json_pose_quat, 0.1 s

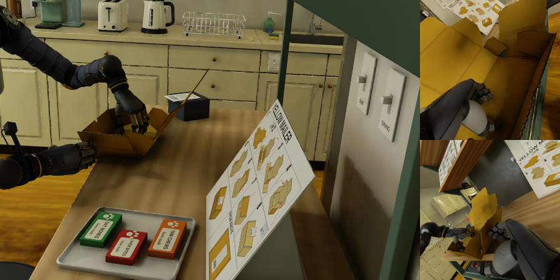R 402 -145 925, 5 98 -20, 98 -1 20, 65, tips 15 7 125, 21 86 126, 4 88 125, -12 88 122, -28 90 109. L 498 118 878, -1 1 -100, -77 64 1, 45, tips 15 -17 124, 21 -77 125, 4 -78 125, -12 -77 122, -28 -80 109. Base. Camera 752 -1356 1425, 1 94 -35, 100 1 5
{"right": {"position": [0.402, -0.145, 0.925], "rotation": [0.388, -0.504, -0.588, -0.499], "gripper": 0.065, "thumb": [0.015, 0.007, 0.125], "index": [0.021, 0.086, 0.126], "middle": [0.004, 0.088, 0.125], "ring": [-0.012, 0.088, 0.122], "little": [-0.028, 0.090, 0.109]}, "left": {"position": [0.498, 0.118, 0.878], "rotation": [0.000, 0.425, -0.905, -0.006], "gripper": 0.045, "thumb": [0.015, -0.017, 0.124], "index": [0.021, -0.077, 0.125], "middle": [0.004, -0.078, 0.125], "ring": [-0.012, -0.077, 0.122], "little": [-0.028, -0.080, 0.109]}, "base": [0.000, 0.000, 0.000]}

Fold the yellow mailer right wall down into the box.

{"right": {"position": [0.420, -0.139, 0.933], "rotation": [0.334, -0.411, -0.693, -0.489], "gripper": 0.066, "index": [0.021, 0.088, 0.126]}, "left": {"position": [0.498, 0.120, 0.861], "rotation": [0.012, 0.426, -0.904, -0.027], "gripper": 0.053, "index": [0.022, -0.092, 0.126], "middle": [0.004, -0.078, 0.126], "ring": [-0.012, -0.078, 0.122]}}
